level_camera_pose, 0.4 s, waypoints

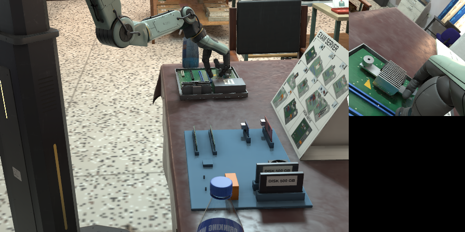R 155 578 1744, 3 100 0, 100 -3 5, 10, tips 19 33 149, 22 72 148, 8 52 90, -13 49 80. Base. Camera 1398, -1 40 92, 100 2 0
R539645686503600500600497505010t500500500i500500500m500500500r500500500 B500500500

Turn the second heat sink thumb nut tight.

R545645685502600500600498505015i498510502r500500499
